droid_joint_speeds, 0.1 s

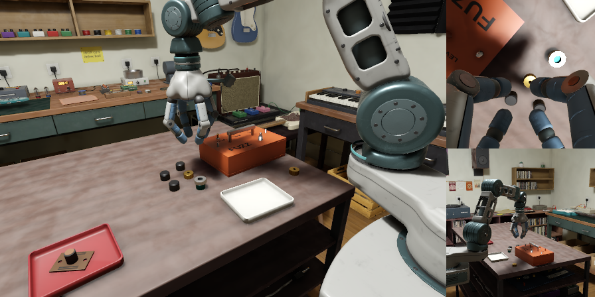R joints 21 -50 22 89 0 69 -61, 577 137 996, 0 0 -100, 2 100 0, 37, tips 0 -28 158, 28 0 158, 0 28 158, -28 0 158. Torso joints 585. Base. Camera 29 404 1222, 77 -50 -41, -55 -83 -3

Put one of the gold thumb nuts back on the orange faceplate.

[0.04, -0.05, 0.20, 0.11, -0.15, -0.33, -0.32, 0.77, 0.000, 0.000, 0.000, 0.000, 0.000, 0.000, 0.000, 0.000, 0.000, 0.000, 0.000, 0.000, 0.000, 0.000, 0.000, 0.00]
